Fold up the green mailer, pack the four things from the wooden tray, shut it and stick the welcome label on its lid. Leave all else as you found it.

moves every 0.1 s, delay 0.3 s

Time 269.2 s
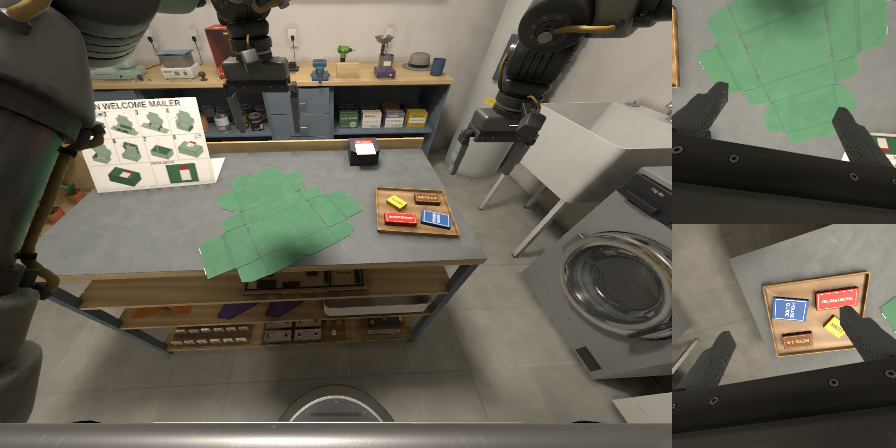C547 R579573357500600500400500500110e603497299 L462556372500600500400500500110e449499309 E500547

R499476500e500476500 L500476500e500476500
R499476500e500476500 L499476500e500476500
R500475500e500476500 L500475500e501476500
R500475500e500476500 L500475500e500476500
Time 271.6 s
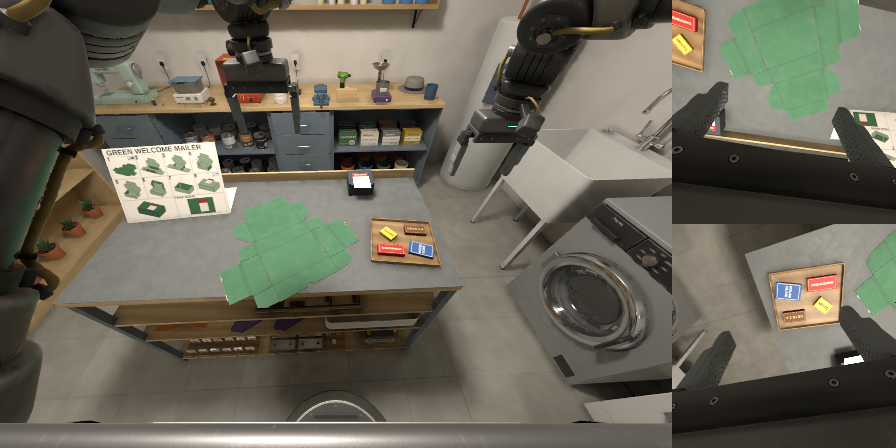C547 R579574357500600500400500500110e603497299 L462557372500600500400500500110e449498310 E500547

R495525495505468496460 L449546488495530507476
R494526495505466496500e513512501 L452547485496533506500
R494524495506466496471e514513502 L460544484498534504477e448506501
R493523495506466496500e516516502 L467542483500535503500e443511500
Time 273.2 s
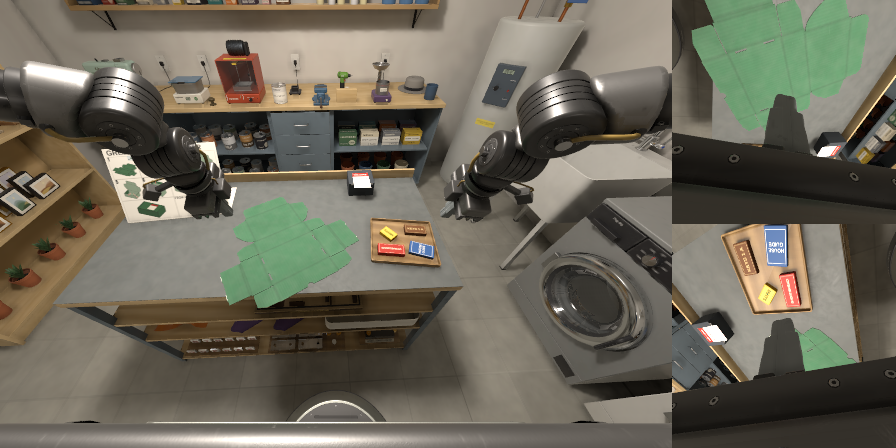C547 R567599349495593536493535407000e620512298 L431599350504594535493466594000e381509299 E500547

L501500501
hold
hold
hold
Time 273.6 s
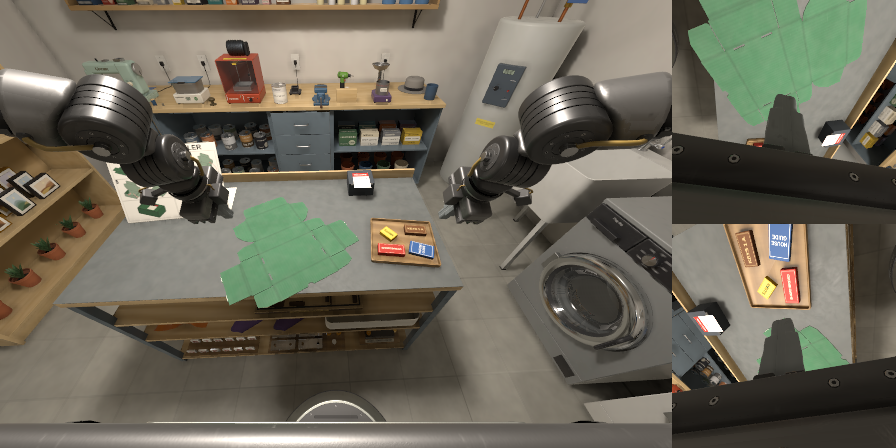C547 R566599349494592538498538407000e621512297 L432599348507592538497462593000e377510297 E500547

R500499499
hold
hold
L500500500
hold
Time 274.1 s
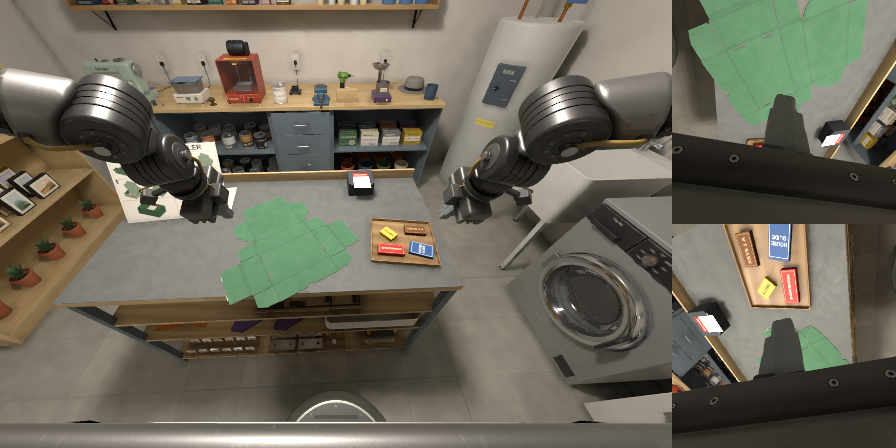C547 R566599349494592538498538407000e621512298 L432599349507592537497463593000e377510297 E500547

hold
B503500508
B509500524
R499500501 L499500500 B517501543
R496501503 B522501557
R495501504 L495502503 B526501566
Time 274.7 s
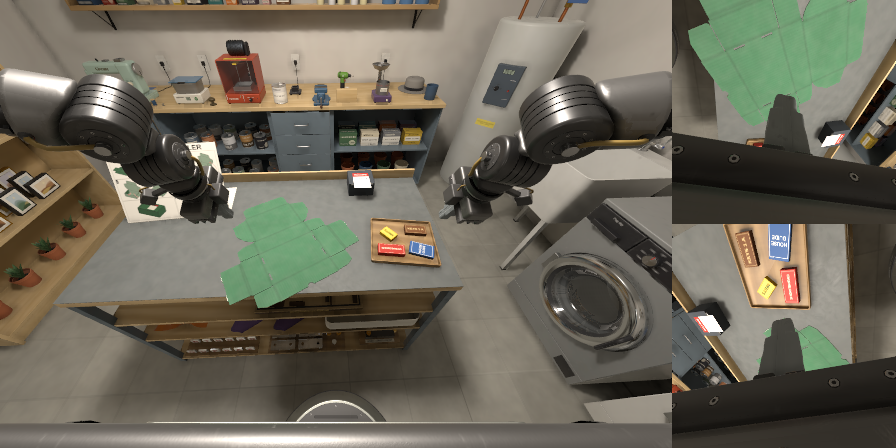C547 R566599349494592538498538407000e621512298 L432599349507592537497463593000e377511297 E500547

L496502502 B526502567
B525502565
B521501554
B516501539
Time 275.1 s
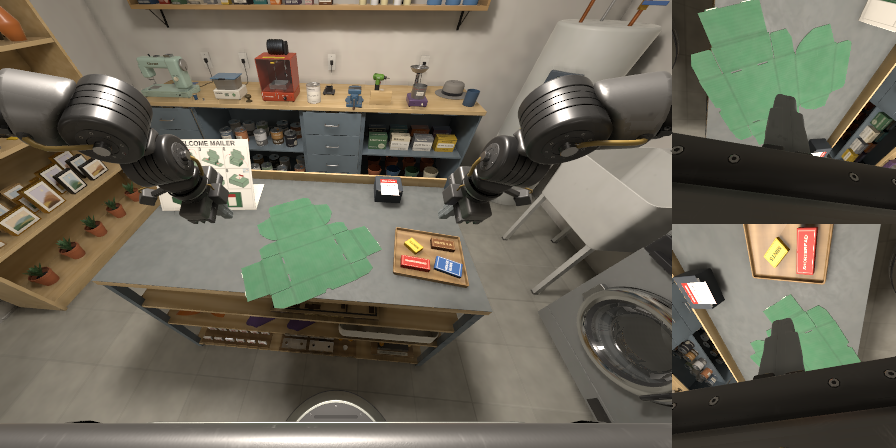C547 R565599348494592538498537407000e621512297 L431599348507593537497463593000e377510297 E500547

B509500521
R503500498 L503499499
L504499499
R503499497
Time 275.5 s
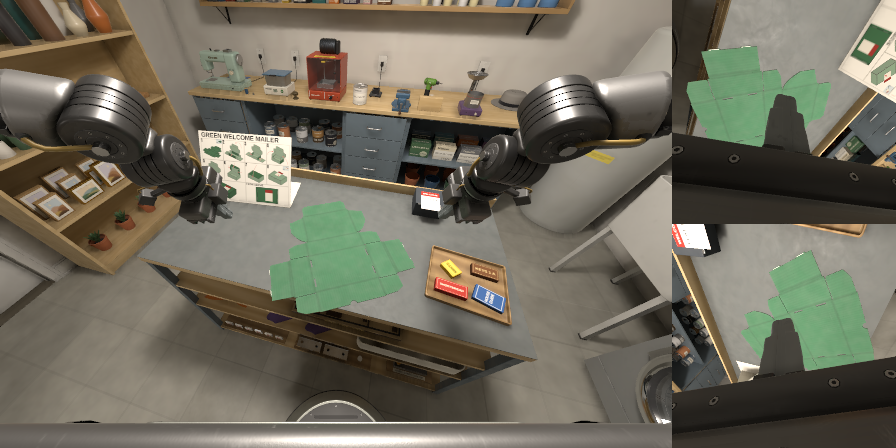C547 R566599348494593537498537407000e621512297 L431599348507593537497463593000e377511296 E500547

L501499499
hold
hold
hold
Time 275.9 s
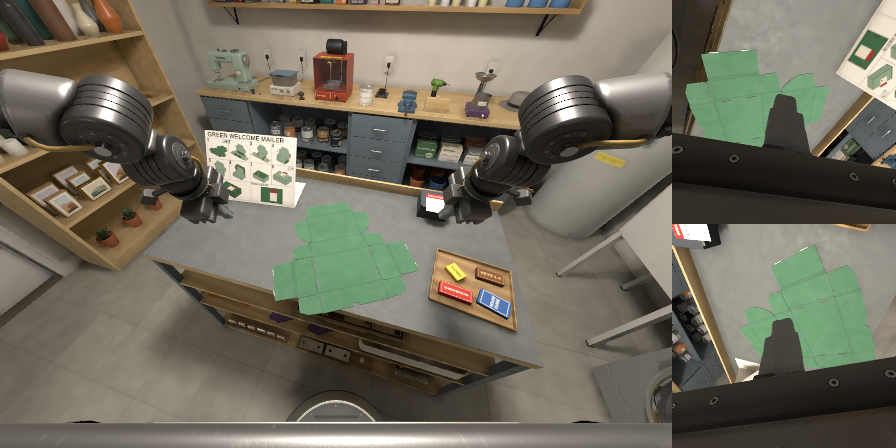C547 R566599348494592538498537407000e621512298 L432599349507592538497463593000e377511297 E500547

hold
R500503502 L502503500
R494520518500497500500 L509521508500497500500
R487540537500494500500 L517542516500493500500e524528534
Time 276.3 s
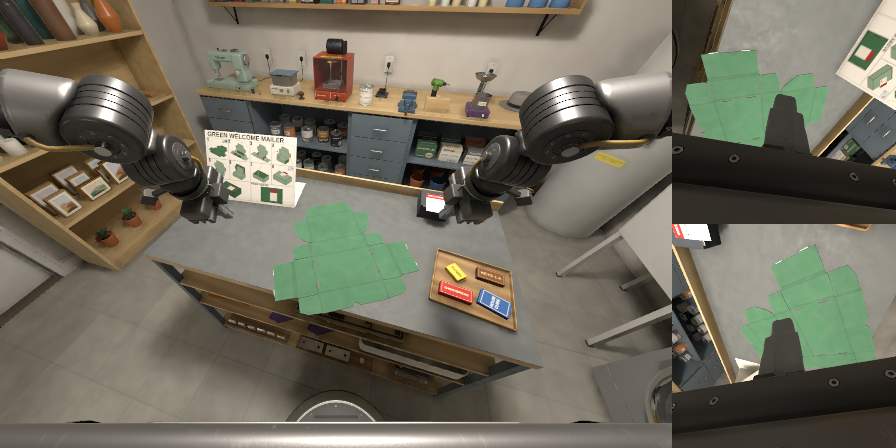C547 R566599348494593537498537407000e621512297 L432599348507593537497463593000e378511297 E500547

R483554551500492500500 L523558523500491500500e531542543
R483558555500492500500 L525561525500491500500
R483557553500491500500 L525560523500491500500
R482555550501491500500e472550530 L525557520501491500500
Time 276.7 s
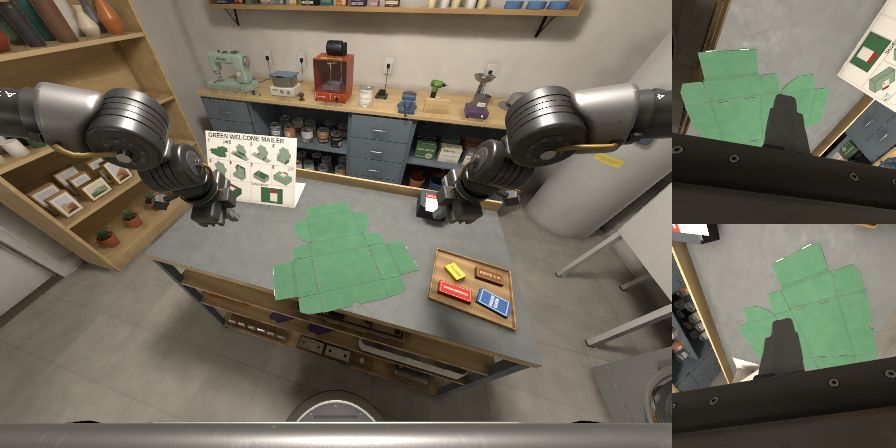C547 R564605355492592537501538407000e619517304 L435606352505592538494463592000e381515304 E500547

R483553547501492501500 L522555518501492500500
R484554545501493501500 L518554517501494500500
R488555539501495500500 L512553516500495500500e526539515
R490554530501496500500 L507550515e519537510
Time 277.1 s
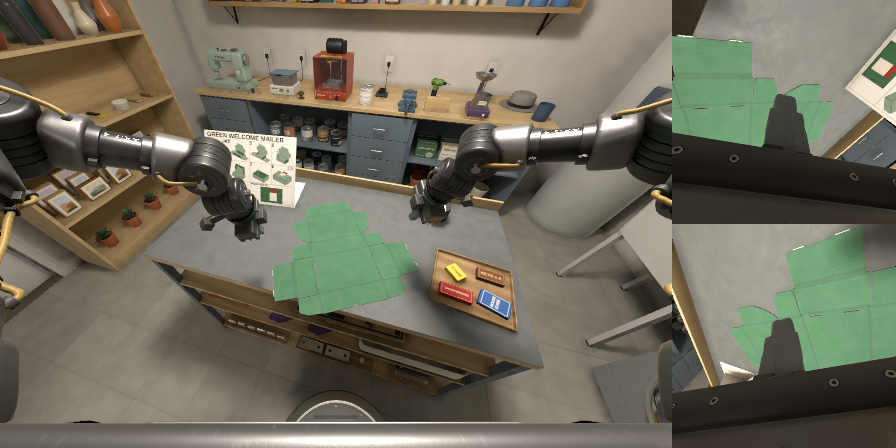C547 R557627374489593535511537408000e608533315 L444629359500593538483463591000e394532317 E500547

R494551520 L502546512e507541505
R496547513 L499541508e500541501
R498531507 L498526504501500500500e498528499
R499515502 L498512502
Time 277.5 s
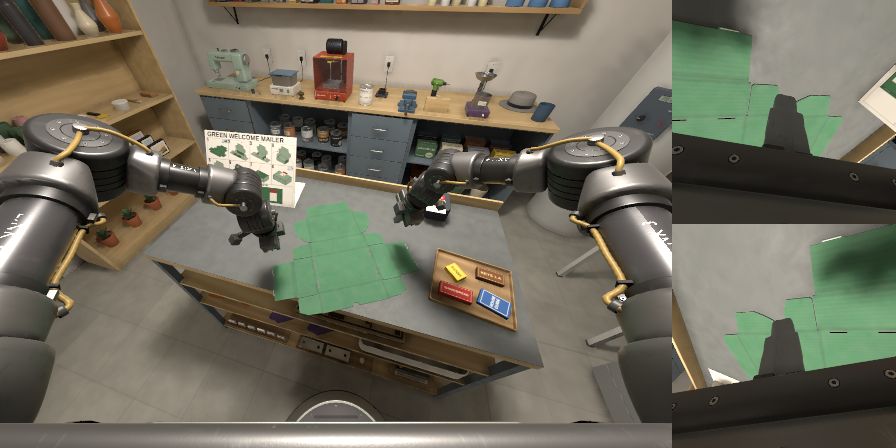C547 R552647388486593534518537409000e596551322 L449649365498593537476463590000e405546323 E500547

hold
hold
hold
L500499500
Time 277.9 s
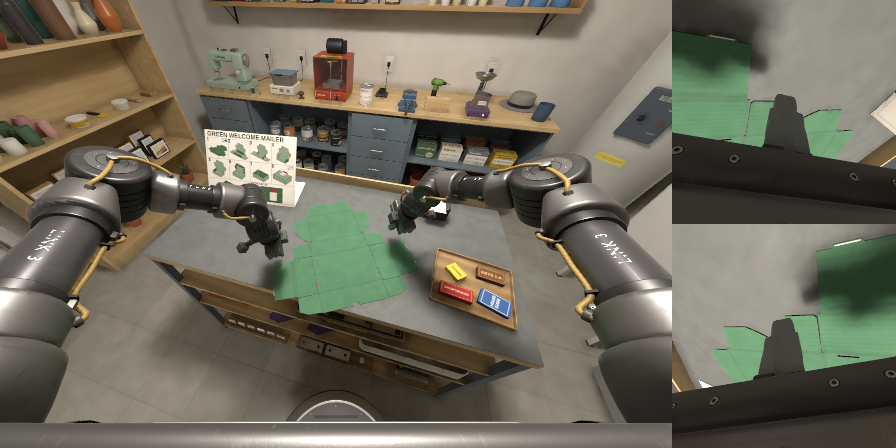C547 R551660392485593535518537409000e590561324 L449660368498593538476463590000e405558323 E500547

hold
R500500502
hold
hold
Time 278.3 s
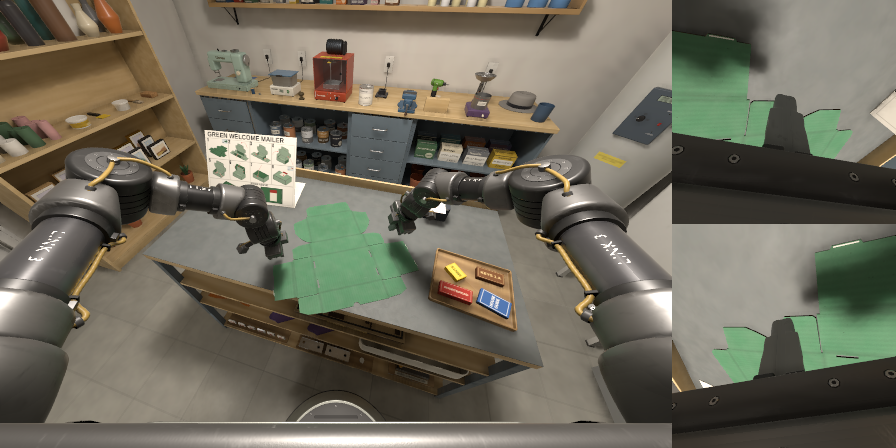C547 R551660392485592535518537409000e590561324 L449660368498592538476462590000e405558324 E500547

hold
R501515500 L502514501
R503528501 L504528502
R504535500 L505535501
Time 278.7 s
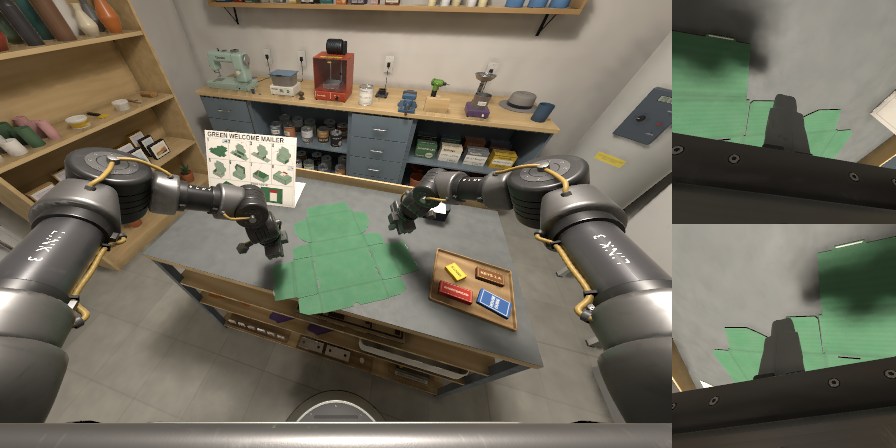C547 R551660393485592535518537409000e590561324 L449660368498592538476462590000e405558324 E500547

R503529501 L504530501
R502522499 L503521499
R501515495 L502515496
R501508486 L500507490e499504499
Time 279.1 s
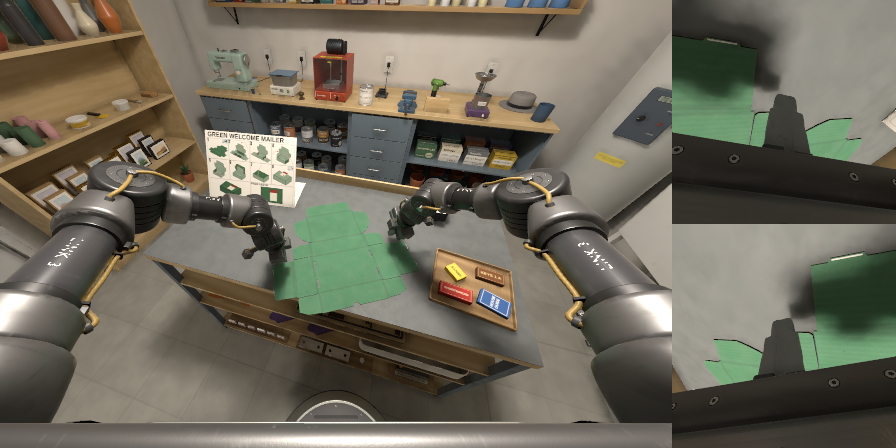C547 R552669393485593535518537409000e588568324 L450669369497593538476463590000e407564324 E500547

R501503477500502500500e520500494 L498503485500502500500e494498499
R498503466499504500500e525499493 L494502483500505500500e485500495
R495503459499507500500 L490502484499507500500e475506491
R492503455498508500500 L486502486499508500500e473505490
